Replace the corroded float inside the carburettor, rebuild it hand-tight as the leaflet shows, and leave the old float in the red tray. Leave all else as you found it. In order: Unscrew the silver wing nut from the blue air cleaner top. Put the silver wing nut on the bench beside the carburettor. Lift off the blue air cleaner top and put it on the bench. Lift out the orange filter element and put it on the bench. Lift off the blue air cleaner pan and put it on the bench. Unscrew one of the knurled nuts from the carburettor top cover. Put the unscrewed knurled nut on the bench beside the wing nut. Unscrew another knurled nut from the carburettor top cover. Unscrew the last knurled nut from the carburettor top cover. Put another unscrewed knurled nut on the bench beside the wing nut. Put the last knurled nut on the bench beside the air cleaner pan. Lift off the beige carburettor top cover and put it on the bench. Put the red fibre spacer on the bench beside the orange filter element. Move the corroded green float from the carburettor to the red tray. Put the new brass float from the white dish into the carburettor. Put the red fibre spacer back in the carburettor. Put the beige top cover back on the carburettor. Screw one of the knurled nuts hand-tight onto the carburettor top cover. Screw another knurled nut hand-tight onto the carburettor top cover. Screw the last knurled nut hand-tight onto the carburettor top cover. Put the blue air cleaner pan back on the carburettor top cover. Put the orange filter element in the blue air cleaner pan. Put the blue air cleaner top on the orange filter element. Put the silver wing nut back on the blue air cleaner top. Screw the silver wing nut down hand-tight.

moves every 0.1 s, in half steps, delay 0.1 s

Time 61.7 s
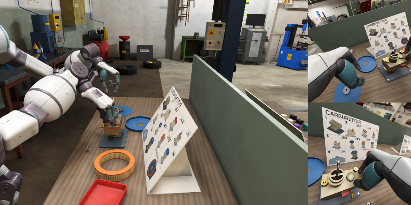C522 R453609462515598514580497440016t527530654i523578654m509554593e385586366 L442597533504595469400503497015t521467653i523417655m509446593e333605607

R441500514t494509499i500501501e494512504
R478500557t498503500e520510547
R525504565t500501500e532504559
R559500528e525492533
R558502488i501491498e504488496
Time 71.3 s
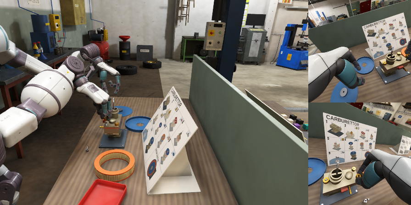C522 R449602463515598515580497440002t521542653i524574655m509554580e387584366 L444597526504595469400503497015t521467653i523417655m509446593e338606602

R462512454500472500500 L536492389
R454538448500464500500 L534488389500500500500
R454544450502462500500t504517495m500501499 L534484393e573498425
R456554452502462500500 L525508419e544502446
R456564452502462502500 L516536453
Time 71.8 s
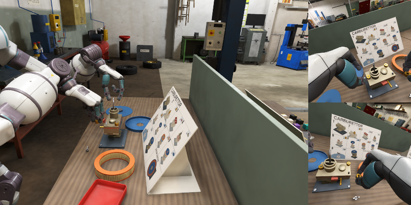C522 R441604454512598517592496460002t521542653i524574655m509555579e376582349 L453594498503595469400503497015t521467653i523417655m509446593e358608583

R456568454502462502500 L505556486
R454564454502462500500e409480412 L498556502
R452562452502462500500e409468414 L498536506
R452562448502462500500
R462576456504470500500 L500500500
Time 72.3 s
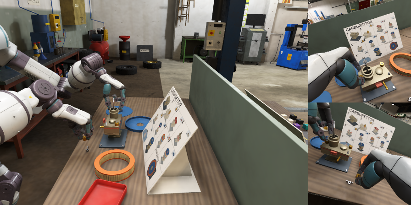C522 R429620442506598519600496492003t521542653i524574655m509556579e355579327 L455605492503595469400503497015t521467653i523417655m509446593e356613579

R473586469504478500500
R488570488
R500540498500496500500
hold
R502506502
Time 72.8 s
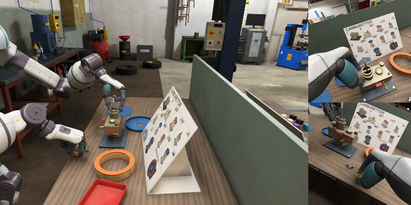C522 R424636436502598521600496508003t521542653i524574655m509556579e342578319 L455605492504595469400503497015t521467653i523417655m509446593e356613579

L500500500
hold
hold
hold
Rt502513496i502487496
R500502500t501504499i501495499
